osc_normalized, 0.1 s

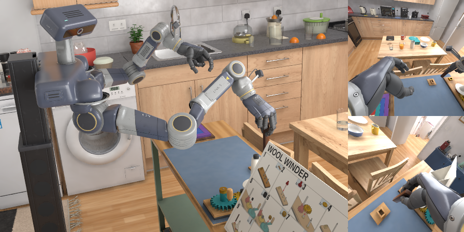R 691 -307 197, 13 5 -99, 37 -93 0, 7, tips 15 33 124, 24 55 125, 5 54 126, -10 42 57, -22 41 52. L 591 39 358, 9 -65 -76, -99 -14 0, 50, tips 15 -15 124, 24 -79 125, 6 -80 125, -10 -40 66, -22 -39 59. Base. Camera 25 -1522 782, 25 90 -35, 95 -29 -7

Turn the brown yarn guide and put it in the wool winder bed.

[0.003, -0.052, 0.032, 0.009, -0.009, 0.114, 1.00, 0.000, 0.000, 0.000, 0.000, 0.000, 0.000, 0.000, 0.000, 0.000, 0.000, 0.000, 0.000, 0.000, 0.000, 0.000, 0.000, 0.000, 0.000, 0.000, 0.000, 0.000, -0.03, 0.000, 0.000, 0.000, 0.000, 0.000, 0.000, 0.000, 0.000, 0.000, 0.000, 0.000, 0.000, 0.000, 0.000, 0.000, 0.000, 0.000, 0.000]
